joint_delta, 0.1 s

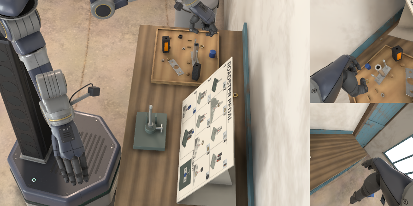R joints 41 34 9 118 -9 -114 -1, 342 -500 312, 0 0 -100, 58 -82 0, 96, tips 15 -12 123, 21 106 124, 4 106 125, -13 107 122, -28 104 102. L joints 12 21 10 80 18 -70 -26, 548 291 93, -1 -11 -99, -100 7 1, 15, tips 17 -25 106, 17 -68 108, 6 -43 74, -10 -40 66, -21 -39 60. Torso joints 670. Base. Camera 715 -1166 1524, -14 60 -79, 97 25 1

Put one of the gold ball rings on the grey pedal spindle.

L517499507424515570450501t500500500i500500500m500500500r500500499l500500499 B500500500
